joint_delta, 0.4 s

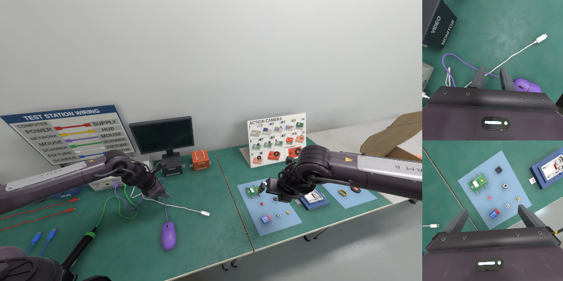R joints 108 42 -120 115 -62 -14 160, 497 -168 179, 34 0 -94, 0 -100 0, 110. L joints 44 80 -63 114 -55 -10 78, 439 307 107, 27 -22 -94, -62 -78 0, 32. Torso joints 787. Base. Camera 139 20 709, 76 17 -63, 22 -98 0

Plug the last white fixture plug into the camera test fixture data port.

L574401445496436517355500 B500500500
